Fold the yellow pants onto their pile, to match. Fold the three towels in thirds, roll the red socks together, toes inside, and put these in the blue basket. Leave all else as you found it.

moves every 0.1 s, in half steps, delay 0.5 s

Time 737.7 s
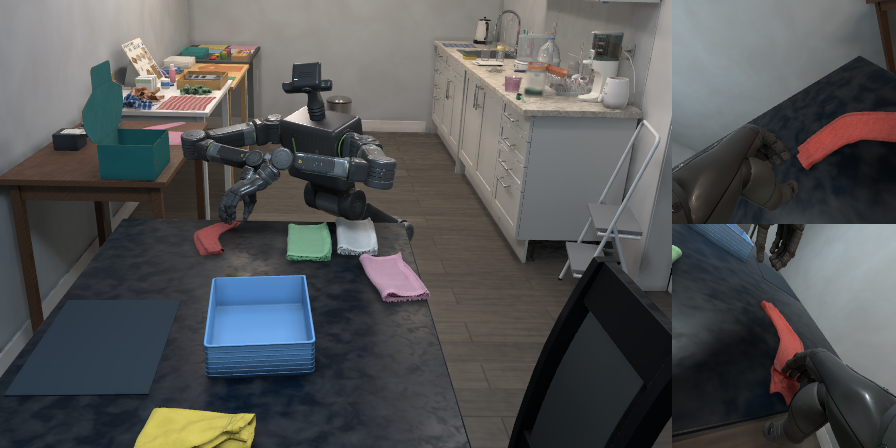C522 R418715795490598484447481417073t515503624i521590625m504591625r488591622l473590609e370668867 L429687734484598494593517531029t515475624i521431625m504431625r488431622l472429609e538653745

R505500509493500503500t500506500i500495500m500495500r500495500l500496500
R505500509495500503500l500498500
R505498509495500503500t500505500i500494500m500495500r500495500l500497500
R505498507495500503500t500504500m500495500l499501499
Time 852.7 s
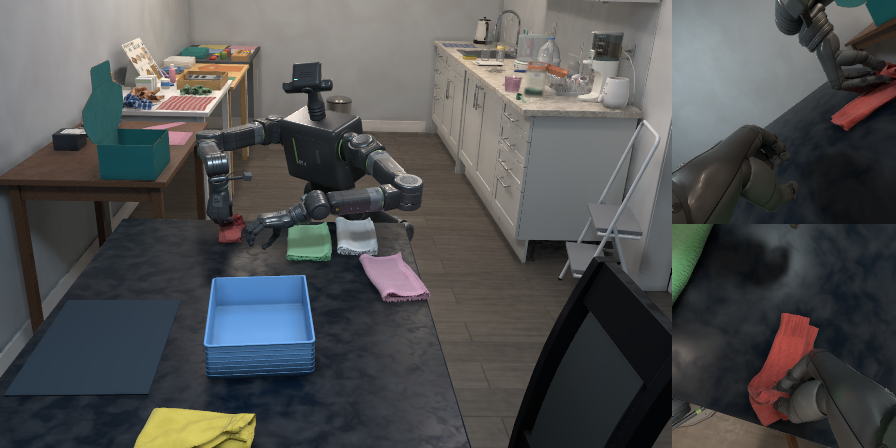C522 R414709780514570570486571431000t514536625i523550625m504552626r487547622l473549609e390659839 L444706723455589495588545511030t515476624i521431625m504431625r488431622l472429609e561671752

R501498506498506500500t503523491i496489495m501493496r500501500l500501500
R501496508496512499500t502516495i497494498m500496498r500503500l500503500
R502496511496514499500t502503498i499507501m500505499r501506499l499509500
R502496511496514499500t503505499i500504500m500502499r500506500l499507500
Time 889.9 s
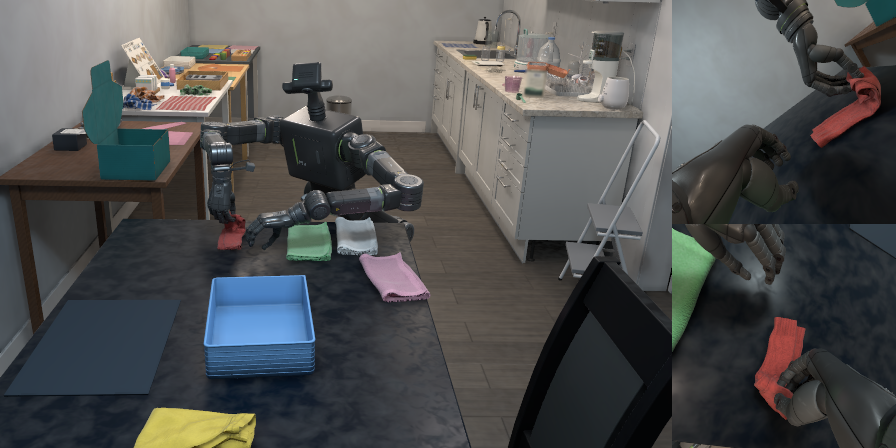C522 R418701768519580557475560424004t516541622i521559624m504560624r488556621l473558609e393650836 L444706723455589495588545511030t515476624i521431625m504431625r488431622l472429609e561671752

hold
hold
R504500513500506498500
R509504522500512498500t501508497
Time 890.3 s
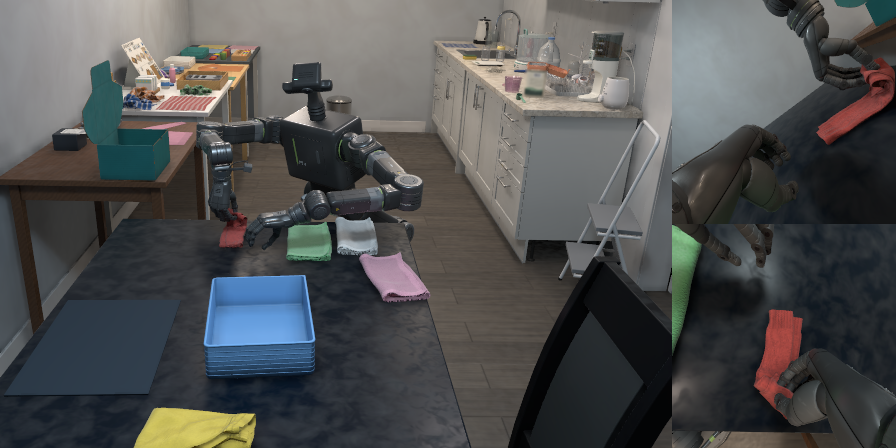C522 R419702775527577558468564431004t516541622i521559624m504560624r488556621l473558609e389651839 L444706724455589495588545511030t515476624i521431625m504431625r488431622l472429609e561671752

R510508528502516498500
R510508526502516498500
R510508526502516498500
R510508524502514498500e488502514
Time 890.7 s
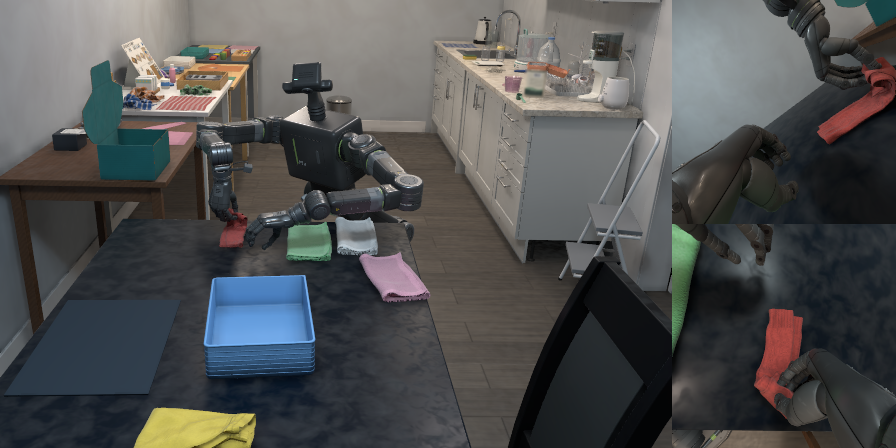C522 R419702775527576559467565431004t516541622i521559624m504560624r488556621l473557609e390651839 L444706723455589495588545511030t515476624i521431625m504431625r488431622l472429609e561671752

R505510517502510498500e493502507
R501512508502506498500e497506504
R497514504502502498500e503510496
R498514502502502498500
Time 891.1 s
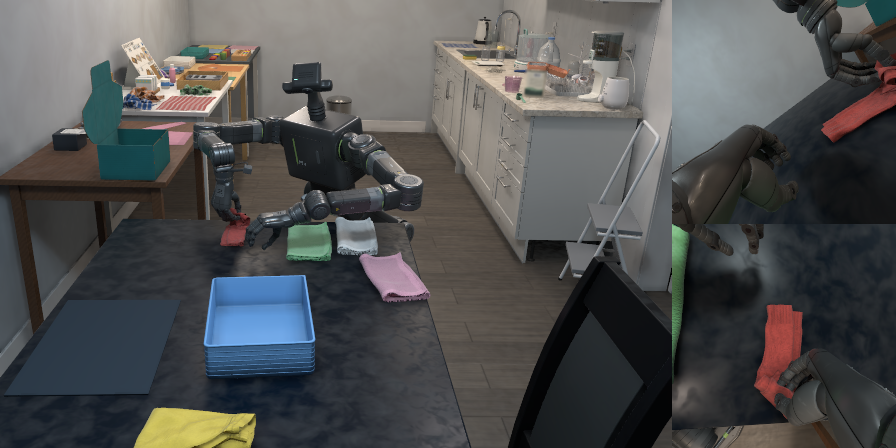C522 R422704779534575556461566436004t515541622i521559624m504560624r488556621l473557609e386652842 L444706724455589495588545511030t515476624i521431625m504431625r488431622l472429609e561671752

R495512495502498498500
R491510491500494500500
R488510486500492500500
R490510486498494500500
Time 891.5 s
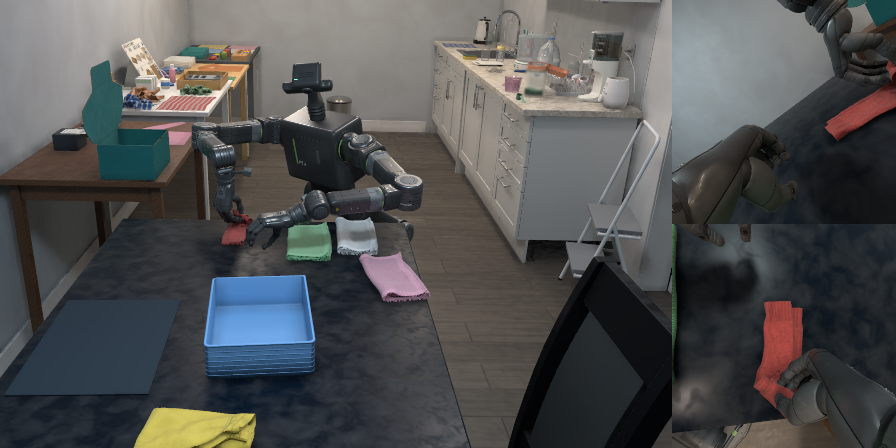C522 R423706782539574555458567439004t515541622i521559624m504560624r488556621l473557609e384653844 L444706724455589495588545511030t515476624i521431625m504431625r488431622l472429609e561671752

R493506493498496500500
hold
hold
hold
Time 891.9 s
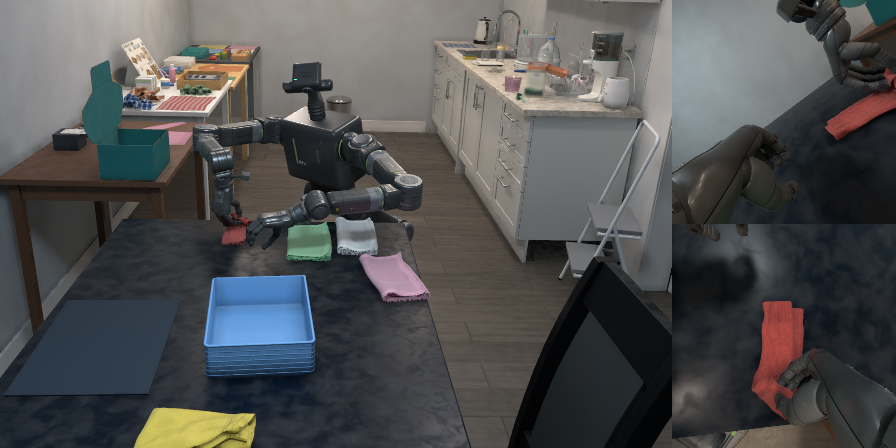C522 R421709780538573557459568439004t515541622i521559624m504560624r488556621l473557609e385655843 L444706723455589495588545511030t515476624i521431625m504431625r488431622l472429609e561671752

R500496500491500507500
R500496500482500513500
R500496500477500517500
R500498502477500515500
R498498502477500515500
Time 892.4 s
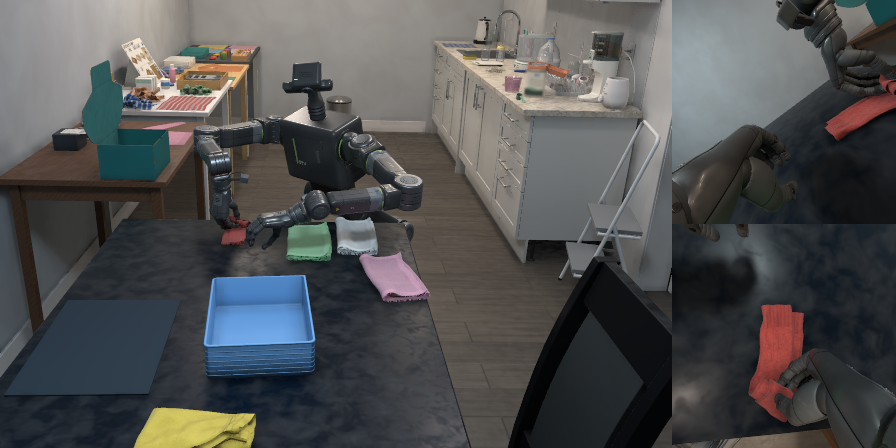C522 R420710779537573557461568438004t515541622i521559624m504560624r488556621l473557609e386656842 L444706724455589495588545511030t515476624i521431625m504431625r488431622l472429609e561671752

R498498502475500516500t501506498i499495499
R500498502475500516500t501504499i499496499e487484518
R502498502475500516500t501503499m500499500
R500498502473500516500t500501500i500497499r500501500l500502500
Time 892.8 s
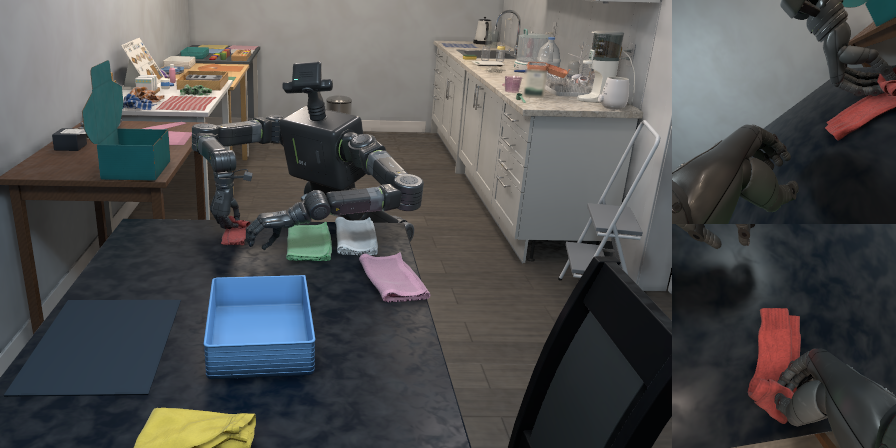C522 R420710778531581550457559432004t515541622i521559624m504560624r488556621l473557609e384654845 L444706724455589495588545511030t515476624i521431625m504431625r488431622l472429609e561671752

R500498502473500516500t500495501i500501500m500501500r500505500l500505500
R499500504473500518500t500491502i500503501m500502501r500507500l500506500
R501500504475500516500t500491501i500504500m500502500r500506500l500506500
R502498502480500513500t500490501i500505500m500503500r500505500l500506500
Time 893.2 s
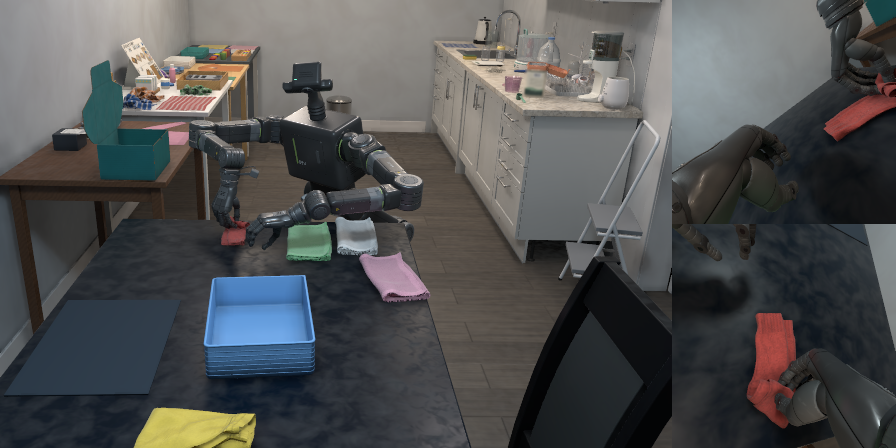C522 R419711777522591535451542423004t515541622i521559625m504560624r488556621l473557609e381652849 L444706724455589495588545511030t515476624i521431625m504431625r488431622l472429609e561671752

R500496502486500510500i500502500m500501500r500502500l500503500
R500496500489500506500t500491501i500504500m500504500r500504500l500504500
R498496500489500506500l500503500
R498498500489500506500t500492500i500504500m500505500r500505500l500505500
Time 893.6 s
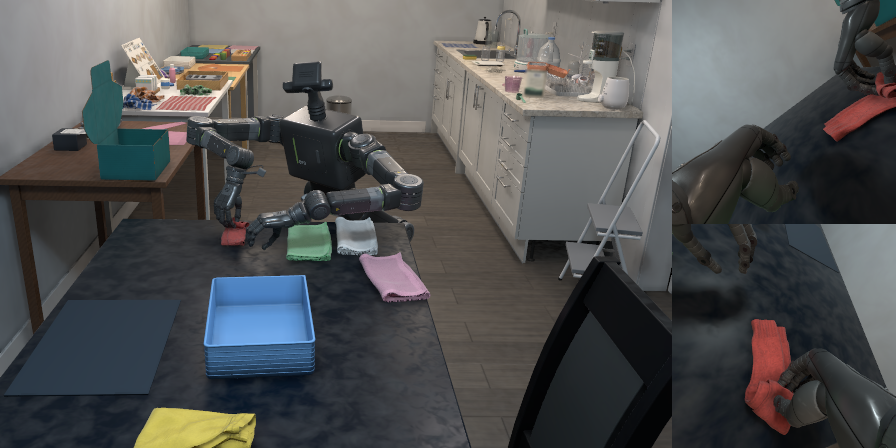C522 R419711777511598518448521417010t515536623i521560625m504562625r488560621l473562609e378650852 L444706724455589495588545511030t515476624i521431625m504431625r488431622l472429609e561671752

R498498502489500506500l500503500e500496500
R500498502493500505500
Rt500499500
hold
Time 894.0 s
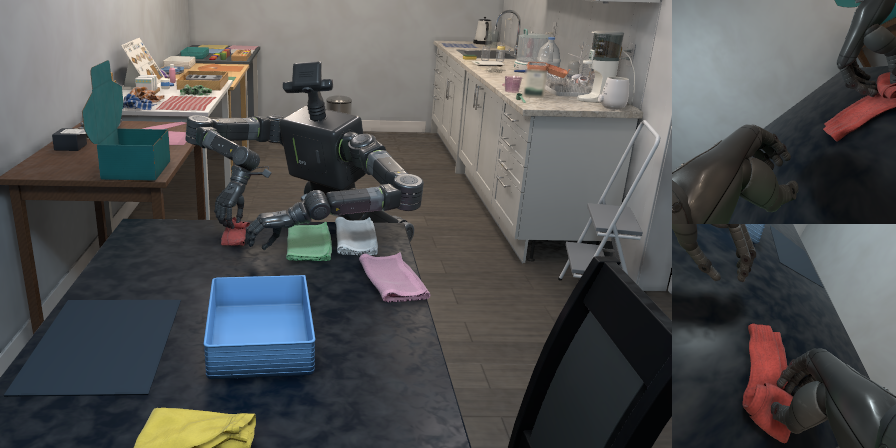C522 R419711776503600506447507416022t515527624i521565625m504564625r488565621l473567609e377650853 L444706724455589495588545511030t515476624i521431625m504431625r488431622l472429609e561671752

Rt500501500
Rt500502500
hold
Rt500502500
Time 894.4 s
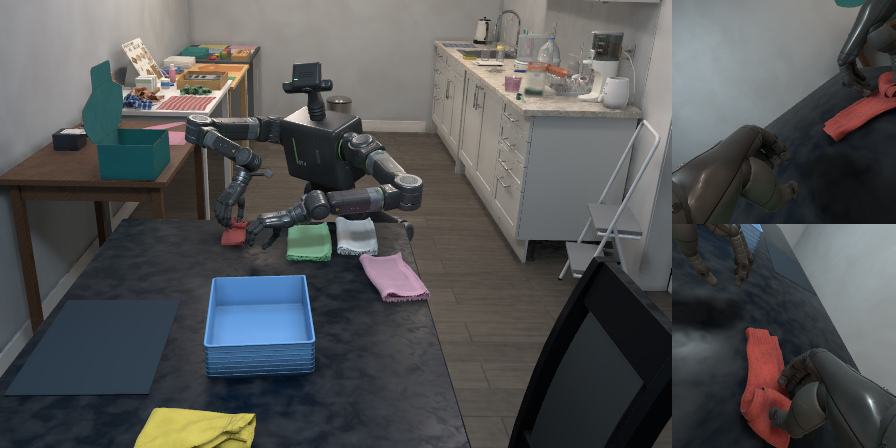C522 R418711775499600499446499416033t515521624i521568625m504569625r488569621l473571609e377649854 L444706724455589495588545511030t515476624i521431625m504431625r488431622l472429609e561671752

Rt500501500r500499500l500499500
R501490504496500501500t500505500i500498500m500498500r500494500l500494500
R501480506491500503500t500502500i500501500m500501500r500501500l500501500
R503472507489500504500m500501500r500502500
R503472507489500506500t500499500i500502500r500504500
R506480513489500508500t500499500
R511488522486500510500t500498500i500501500m500501500r500501500l500501500
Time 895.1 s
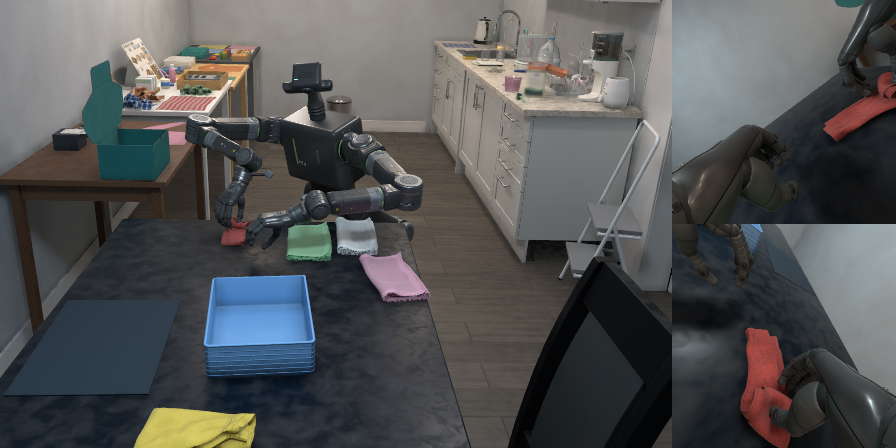C522 R418710775499600499447499416031t515523624i521568625m504569625r488569621l473571609e377649854 L444706724455589494588545511030t515476624i521431625m504431625r488431622l472429609e561671752

R515496531484500512500t500499500l500501500
R517496531484500512500t500499500i500501500r500501500l500502500
R515498531484500510500l500501500e502498498
R516498529484500510500
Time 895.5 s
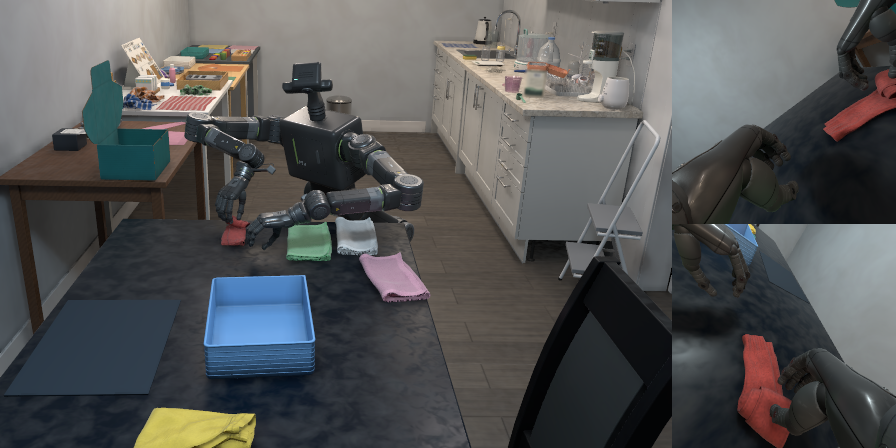C522 R419706776496600492447491416030t515525624i521569625m504570625r488570622l473572609e377648855 L444706724455589495588545511030t515476624i521431625m504431625r488431622l472429609e561671752

R512504524482500511500
R509512518480500513500
R504518513480500513500
R504520511480500513500
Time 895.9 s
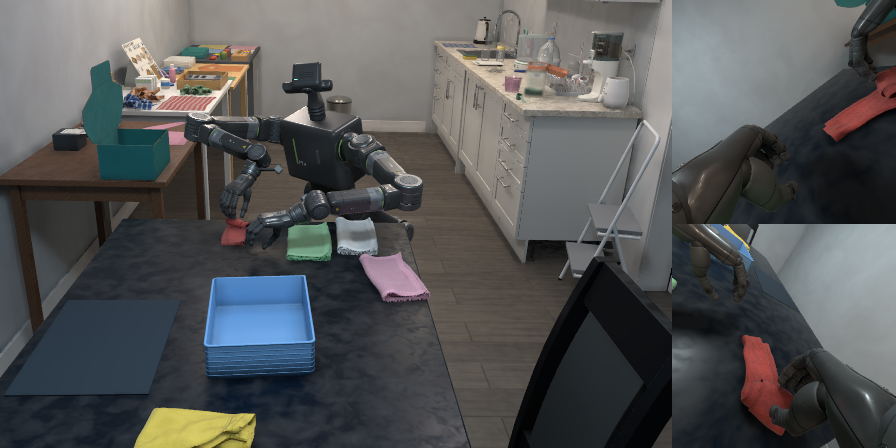C522 R421705781488598482448478417032t515523624i521570625m504571625r488571622l473573609e376648856 L444706724455589495588545511030t515476624i521431625m504431625r488431622l472429609e561671752

R504520511480500513500e511524482
R504520511480500513500e513522480
R503512509486500510500
hold
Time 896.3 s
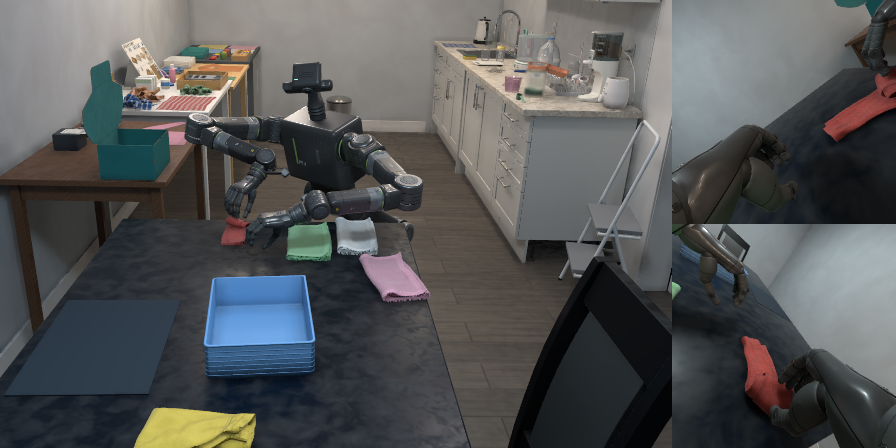C522 R423706784480593469450463421032t515523624i521571625m504571625r488571622l473573609e377649855 L444706724455589495588545511030t515476624i521431625m504431625r488431622l472429609e561671752

R500498502
hold
hold
R498500500505502497500t500501500i500498500m500498500r500498500l500499500
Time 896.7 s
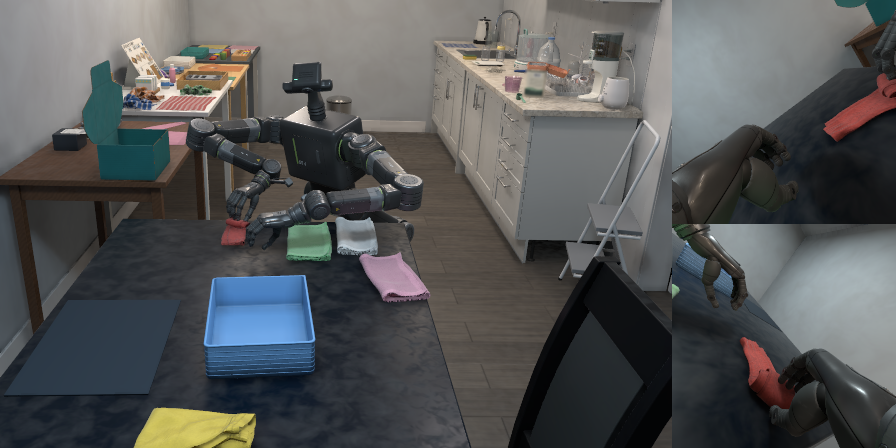C522 R424710786473586457454449427032t515523624i521571625m504571625r488571622l473573609e379654851 L444706724455589494588545511030t515476624i521431625m504431625r488431622l472429609e561671752

R496502497509502491500t500503500i500499500m500499500r500494500l500494500
R495504495512500490500t501508499i500496499m500498499
R497504495511500492500t500504500i500496500m500495500l500497500
R498500498505500497500t500503500i500496500r500498500l500498500
R498500500498500502500t500502501i500497501r500497500l500496500
R498500500493500503500t500503500i500496500m500496500
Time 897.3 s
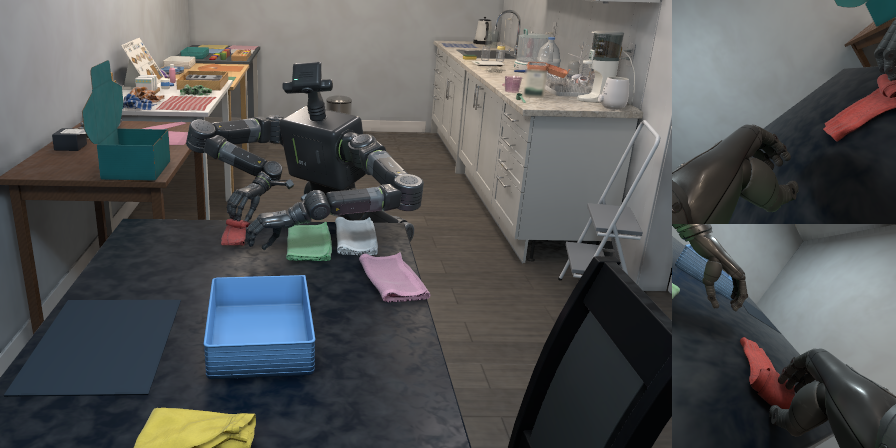C522 R424711786472586457454449427032t515523624i521570625m504570625r488571622l472573609e379655850 L444706724455589495588545511030t515476624i521431625m504431625r488431622l472429609e561671752

R498502500493500505500t500502500i500498500m500499500r500495500l500495500
R498500500491500505500t500508498i500495499m500496499r500495500l500495500
R500500500491500505500t501513496i500493498m500495498r500495500
R500500500491500507500t501513496i500493498e506502491
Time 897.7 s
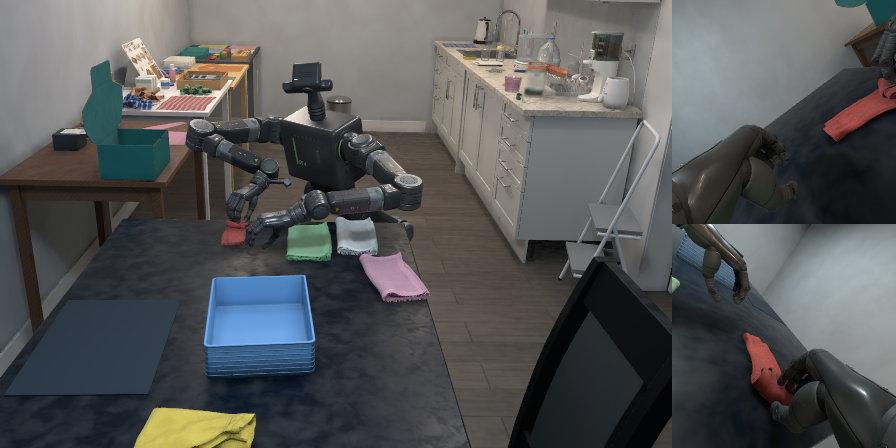C522 R423712785477590463451456424023t515529624i521566625m504566625r488565622l472568610e378654852 L444706724455589495588545511030t515476624i521431625m504431625r488431622l472429609e561671752

R500502502489500508500i500494498l500498500
R498500502489500508500m501497500r500499500
R500500502489500506500
R500498502
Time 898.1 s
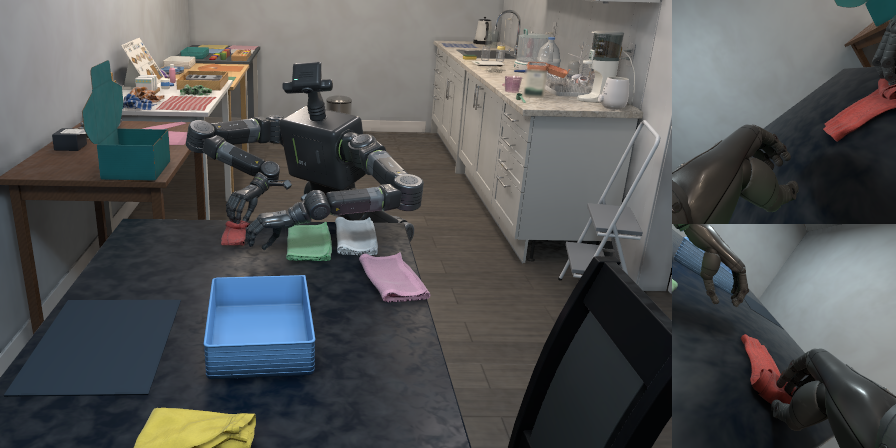C522 R423712784474587459453451427017t515532624i521563625m504563625r488560622l472562610e378656851 L444706724455589495588545511030t515476624i521431625m504431625r488431622l472429609e561671752

Rt501507498i499494499m500497499r500499500l500499500
hold
Rr500499500
Rt501508498i500493498m500496499r500498500l500499500
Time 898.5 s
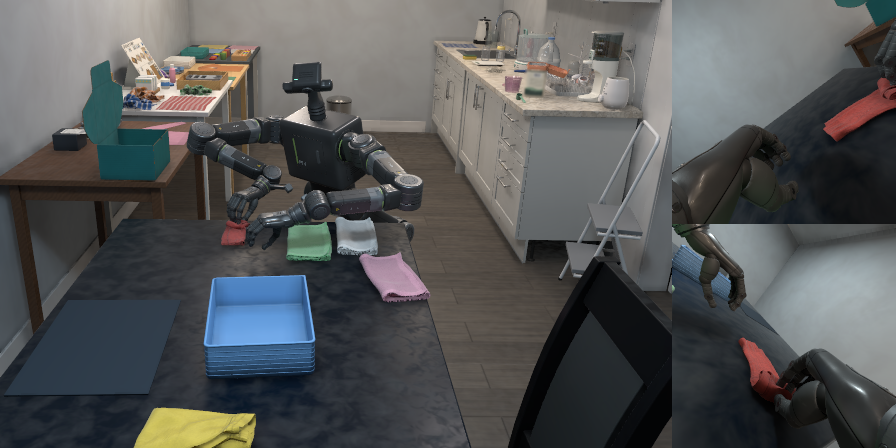C522 R423712783470583453455444430006t515539622i521560625m504560624r488557622l472559610e380657850 L444706724455589495588545511030t515476624i521431625m504431625r488431622l472429609e561671752

hold
Rl500499500
Rt501509497m500496499r500499500l500499500
Ri499493498
R498496500504498499500m500495498l501499500
R497490495513496492500i499492498r500499500
R493484491522496487500e484466522
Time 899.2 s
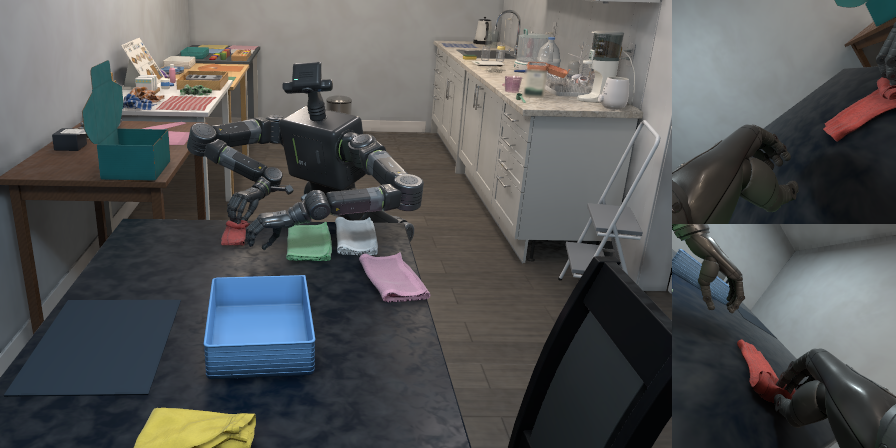C522 R423712783469581450456441432005t515539623i521560625m504559625r488555622l472557610e380658849 L444706724455589494588545511030t515476624i521431625m504431625r488431622l472429609e561671752

R494480489525496484500t501510497l500499500e484460524
R493480491525494484500e490462523
R493482491527494484500
R494482489527492486500t501511496i500492497r500499500l500499500
R496488489524490488500
R496490489522488489500
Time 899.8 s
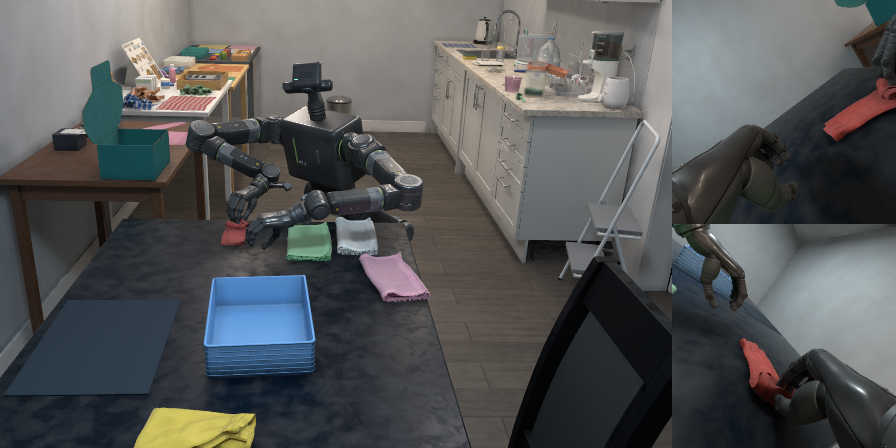C522 R422711782473586457455449427005t515539623i521559625m504558625r488554622l473556610e378655852 L444706724455589495588545511030t515476624i521431625m504431625r488431622l472429609e561671752

R498490489522488489500m501495499
R496490487524488490500
R496490487524488490500
R496492487524486490500m500496498
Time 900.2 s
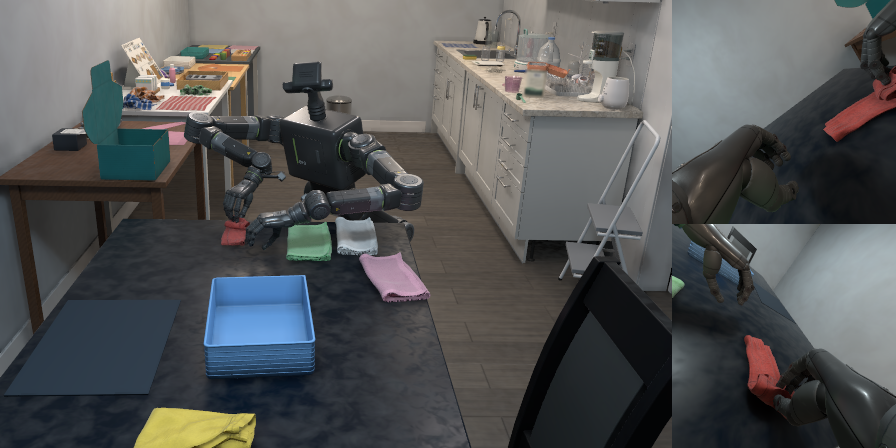C522 R421708781484595473454469417005t515538623i521558625m504558625r488553622l473555610e376648856 L444706724455589494588545511030t515476624i521431625m504431625r488431622l472429609e561671752

R498490489522486489500e507484495
R498492489522488489500
R496492489524488490500
R498494489520490491500
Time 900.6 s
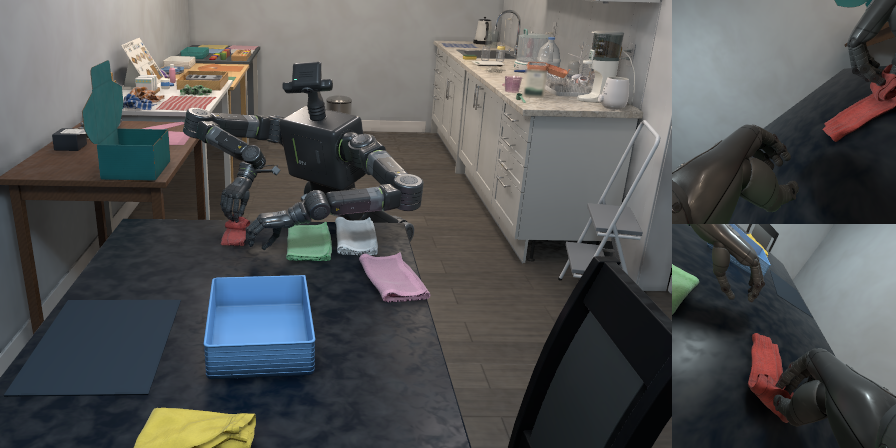C522 R421707778493599488459486410004t515538623i521558625m504557625r488552622l473554610e376644858 L444706724455589495588545511030t515476624i521431625m504431625r488431622l472429609e561671752

hold
hold
hold
hold
